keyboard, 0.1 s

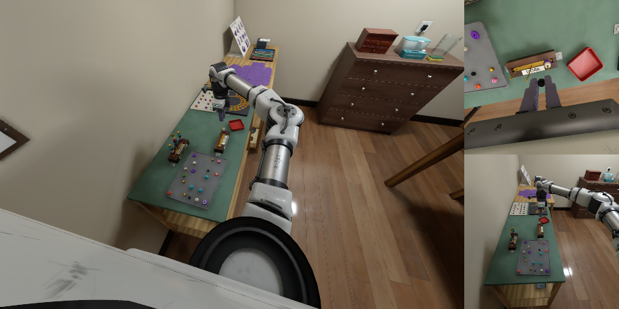R -51 506 638, 0 100 0, 26 0 97, 13. Base. Camera 665, 0 79 62, 100 0 0

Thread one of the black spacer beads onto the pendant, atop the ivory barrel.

> d1 w2 x3
